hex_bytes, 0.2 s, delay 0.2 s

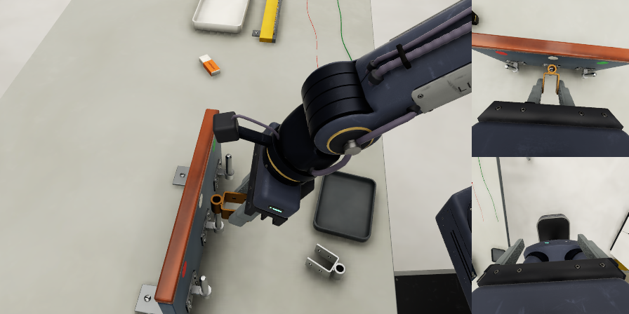R 560 268 622, 0 100 0, 100 0 4, 110. L 3 481 287, -43 90 6, 14 0 99, 29. Camera 1444, -1 79 61, 100 1 0

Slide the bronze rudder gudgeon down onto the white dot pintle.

8008008008008008000007E380383A800800800FEE
